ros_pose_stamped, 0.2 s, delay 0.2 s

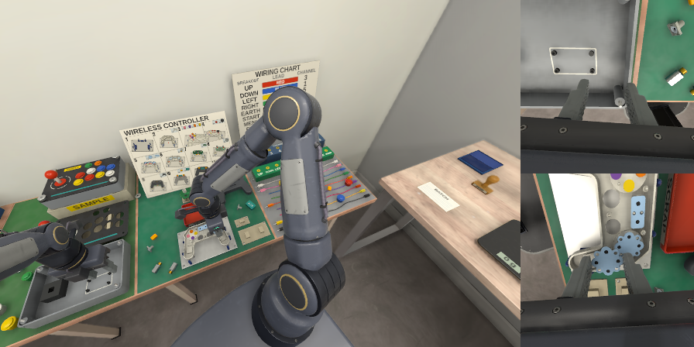R 384 -115 873, -1 0 -100, 97 -24 -1, 39. L 455 232 889, 0 0 -100, -32 -95 0, 45. Base. Camera 36 -47 1529, 53 -40 -75, -60 -80 0
right_pose: {position: {x: 0.3837, y: -0.1147, z: 0.8726}, orientation: {x: -0.786, y: -0.618, z: 0.003, w: 0.001}}
right_gripper: {position: 0.0385}
left_pose: {position: {x: 0.4550, y: 0.2315, z: 0.8893}, orientation: {x: 0.987, y: -0.163, z: 0.000, w: 0.002}}
left_gripper: {position: 0.0448}
base: {forward: 0.0000, left: 0.0000, turn_left: 0.000}

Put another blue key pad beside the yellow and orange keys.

right_pose: {position: {x: 0.4300, y: -0.0404, z: 0.8689}, orientation: {x: -0.788, y: -0.615, z: -0.001, w: 0.002}}
right_gripper: {position: 0.0363}
left_pose: {position: {x: 0.4547, y: 0.2313, z: 0.8895}, orientation: {x: 1.000, y: -0.021, z: -0.001, w: 0.002}}
